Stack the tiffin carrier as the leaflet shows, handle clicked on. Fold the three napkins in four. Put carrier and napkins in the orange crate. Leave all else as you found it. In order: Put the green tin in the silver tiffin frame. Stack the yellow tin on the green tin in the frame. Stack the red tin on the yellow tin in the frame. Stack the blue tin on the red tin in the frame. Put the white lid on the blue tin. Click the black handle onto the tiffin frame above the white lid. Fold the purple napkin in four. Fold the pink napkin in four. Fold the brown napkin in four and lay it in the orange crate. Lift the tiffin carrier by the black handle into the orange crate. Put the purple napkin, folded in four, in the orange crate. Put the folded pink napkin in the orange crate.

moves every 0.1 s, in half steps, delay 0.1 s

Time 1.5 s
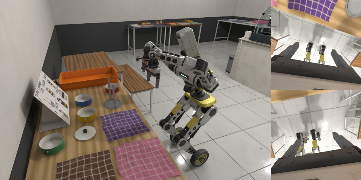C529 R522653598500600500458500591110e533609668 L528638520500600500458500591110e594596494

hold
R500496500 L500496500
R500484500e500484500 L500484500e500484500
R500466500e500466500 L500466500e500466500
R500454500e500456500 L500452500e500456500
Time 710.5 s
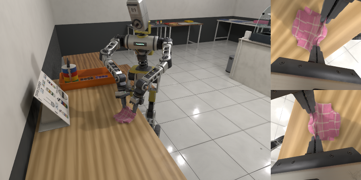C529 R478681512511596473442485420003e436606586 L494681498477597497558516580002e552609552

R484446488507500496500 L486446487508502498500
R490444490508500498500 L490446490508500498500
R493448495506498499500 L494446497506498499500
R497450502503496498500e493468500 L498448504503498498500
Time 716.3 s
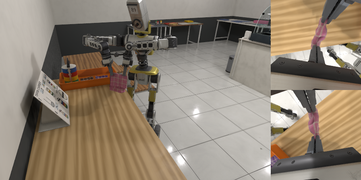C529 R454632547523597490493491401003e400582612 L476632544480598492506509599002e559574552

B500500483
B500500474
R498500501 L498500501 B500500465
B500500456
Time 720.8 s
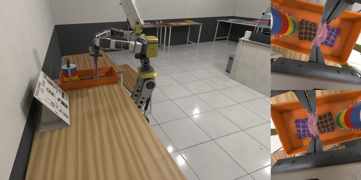C529 R395644664493596472407483466003e432588744 L401644642478597512592516534002e441579570

R503540501496500509500 L503540501496500509500
R505540501496502509500e507514512 L505540501496500509500
R511540503498502508500e506510510 L509540504498500508500
R514538504498500508500e506510510 L513538506500500507500
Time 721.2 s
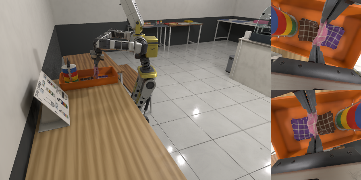C529 R396653664487594469409476467003e433592746 L402653643472595509591524534002e441581572

R515538505497500506500 L516538504499500505500
R516536504499500505500 L517536506499500505500
R519534505499500505500 L518534508497500506500
R520532507499500505500 L520532507
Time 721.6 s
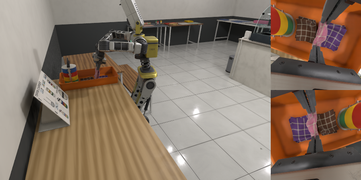C529 R399660665482593468410472468003e435595748 L405660644468594509590528534002e440585573

R520528507498500504500 L520528507498500504500
R518522508499500503500 L517522506
R515516505499500503500 L515516505499500503500
R511512503 L511510503499500503500
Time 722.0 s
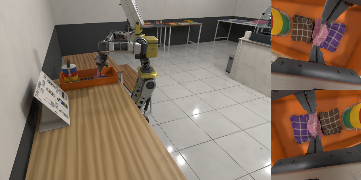C529 R403667666479592467411468468003e437598751 L409667645464593507589531533002e439588576

L505506501
hold
hold
hold
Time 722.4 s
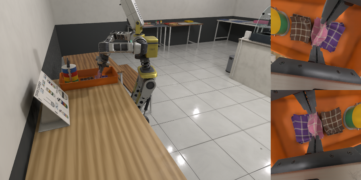C529 R405669667479592467411468468003e437599751 L410668646463593507589533533002e438589576

R503502505 L503500505
R505504509 L505504509
R508508514 L508508514
R512512514 L510512513
R517520513501500497500 L515518514501500497500
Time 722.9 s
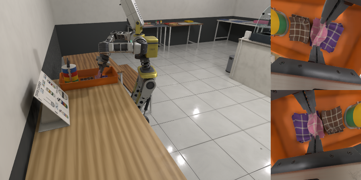C529 R405670668478592467411467468003e439599753 L411669648463593507589532533002e438589578

R519524512 L520524514e496512514
R520526511501500497500 L521526513502500496500e496514514
R524526509501500495500 L522526510501500495500e497512511
R524526509503500494500 L524526509501500495500e499518510
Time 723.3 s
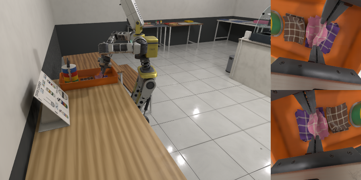C529 R409674671480592467410469468003e440601755 L415674651465593508589530534002e437592581

R524526509501500495500 L524526509501502495500e499520503
R524526509501500495500 L524524509503500494500e500518507
R524526509501500495500 L526526508503500494500
R520520507501500495500 L521522509501500495500
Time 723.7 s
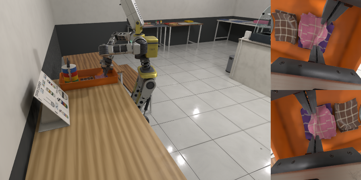C529 R415680673484594468409474468003e441603756 L420679652470595509591526534002e437596582

R519518505503500494500 L517518506501500495500
R514512504501500495500 L512512505501500495500
R509508504502500496500 L510508501502500496500
R504504502501500497500 L505506501
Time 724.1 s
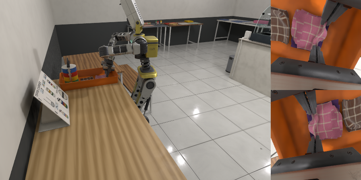C529 R418684674488595470408478467003e442604756 L424683654473596510591522534002e437599583

hold
hold
R500500500
R500500500500500500510 L500498500500500500508
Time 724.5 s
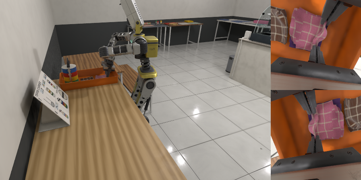C529 R419684674489595470408479467003e442605756 L425684654474596511592521534002e437600583

R499500498500500500507 L498498501
R497498495500500500509 L495498503500500500518
R497496490 L490498503501500497500
R498494489502500496500 L491496505501500495500
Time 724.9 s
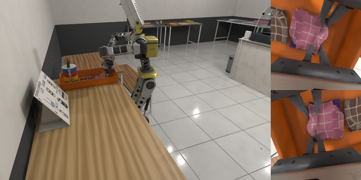C529 R419684674489595470408479467011e442605755 L424684654474596511592521534021e437599583

R507492496504500491500 L501492506504500491500
R516490504505500485500 L517488509505500485500
R524486509506500483500 L527484510506500483500
R527478510506500483500 L527478510506500483500
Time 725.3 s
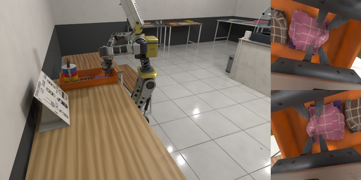C529 R420683673495596473407485466022e440604754 L425682656481597513593514535021e437599583

R521464509505500485500 L520466507505500485500
R512450505505500488500 L511450503503500489500
R503432501502498492500e498466501 L503432501503500494500
R497426499501498495500e500464504 L497424499502500496500
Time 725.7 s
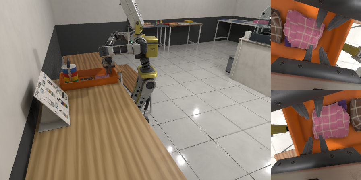C529 R424677675505597476406496466022e440600754 L429676657490598517594503535021e437597580

R496450500501500497500e500478500 L496450498501500497500
R498482501e500490500 L498482501
hold
hold
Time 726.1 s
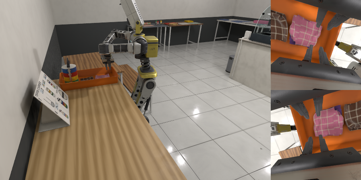C529 R424665675508597477406499466022e440595755 L429664657493598518594500535021e438591578

R497502499503500501500 L502496492500500500503
R494504497 L504488484500500500507
R490506494505500501500 L508480474
R488506495506500503503 L511476468500500500507e510478466
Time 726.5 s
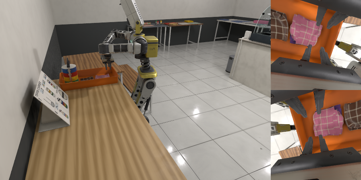C529 R423665675508597478406500466022e439595754 L429663656493598518594500535028e438590576

R485508495509500504500 L514468460e515472461
R484510493512500505503 L516464452500500500506e521472449
R482512492512500505500 L516466444499498498500e525476444
R479514491512500505500 L516472440499494498505
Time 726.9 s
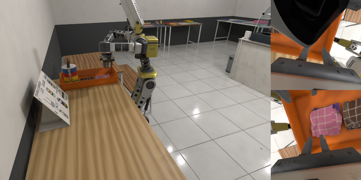C529 R421667674506598483406500466026e436595749 L431658649493598518594500535042e442585567

R479518491 L514478436496490498500
R478522490 L512484433496488498505
R476524491 L512488433496486498500
R478524490 L512488433496484498504
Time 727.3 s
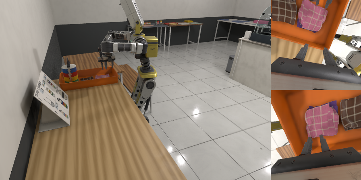C529 R416670672503599490406500466026e432596744 L435652636493598517592500540052e448582555

R480524489 L510488434495484499500
R480524489 L510490434494486497505e544488452
R482528492 L510490434495486496500e547490454
R486530492 L509488432496486498505
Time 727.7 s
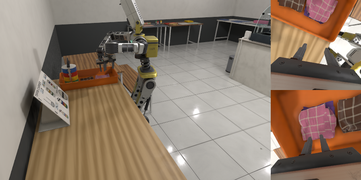C529 R412675669503599490406500465026e430599740 L437649621493599513587500550061e458580544

R491532496 L511488431496486498500
R496532498 L512490433496486498503
R497528499 L511490443496488498500
R499524498 L508492454496490498500
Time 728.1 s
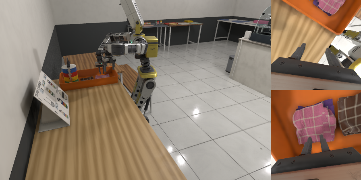C529 R409683668503599490406500465026e429602738 L440647605494599509580500560068e470581534

R500518500 L505494465496492498500
R500514500 L504496475497494499500
R500508500 L504498486
hold
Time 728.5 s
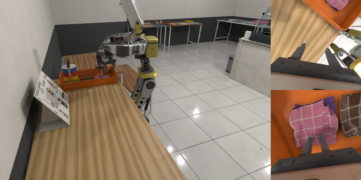C529 R409687668503599490406500465026e429605737 L441645597494600507576500564068e477581530

hold
L498500501
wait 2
R500508500
R500514500
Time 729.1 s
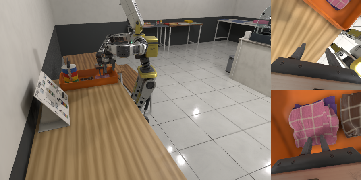C529 R409687668503599490406499465026e429605737 L441645597494600507576500565068e478582529

R500516500
R500510500
R500506500
hold
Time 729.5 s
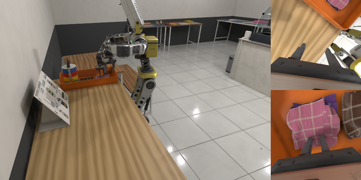C529 R409690668503599490406499465026e429606736 L441645597494600507576500565068e478582529

hold
R500500500500500500495
hold
R500502500
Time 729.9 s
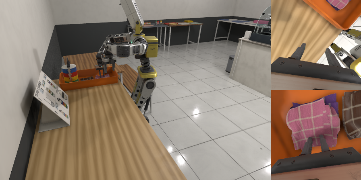C529 R409690668503599490406499465021e429606736 L441645597494600507576500565068e478582529

hold
hold
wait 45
R500500500500500500494
hold
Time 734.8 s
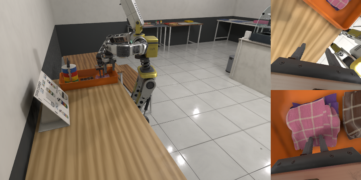C529 R409690668503599490406499465021e429606736 L441645597494600507576500565068e478582529

hold
hold
R500502500500500500495
hold
R500500500500500500497
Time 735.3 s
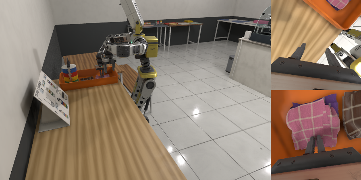C529 R409690668503599490406499465010e429606736 L441645597494600507576500565068e478582529

hold
R500498500500500500495
hold
hold
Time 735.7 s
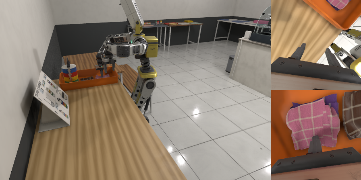C529 R409690668503599490406499465000e429606736 L441645597494600507576500565068e478582529

hold
R501496502500500500514
R504492502500500500527
hold
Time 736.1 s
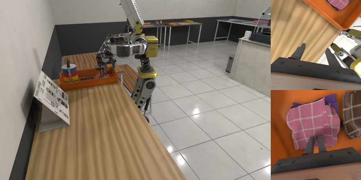C529 R409689668503599490406499465026e429606736 L441645597494600507576500565068e478582529

R502502499
R500508500
R500510500
R500508500
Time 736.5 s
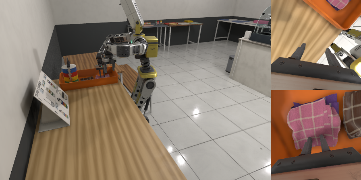C529 R409690668503599490406499466027e429606736 L441645597494600507576500565068e478582529

R500508500
Re497496495
hold
hold
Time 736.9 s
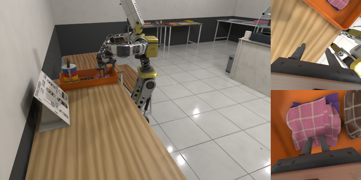C529 R409691668503599490406499465027e429606736 L441645597494600507576500565068e478581529

hold
R500504500500502500494
hold
R500502500500500500500
hold
